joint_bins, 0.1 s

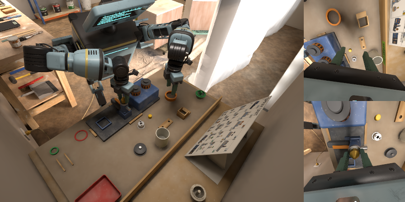R joints 153 28 -114 107 -62 76 138, 456 -112 166, 0 0 -100, 93 37 0, 35. L joints 144 17 -101 69 114 -95 123, 578 98 236, 1 0 -100, 95 -31 1, 54. Torso joints 393. Base. Camera 1027 -373 835, -53 42 -74, 57 82 5

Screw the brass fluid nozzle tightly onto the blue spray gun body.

125 129 132 129 125 131 90 96 128 128 128 128 128 128 128 126 128 128 128 128
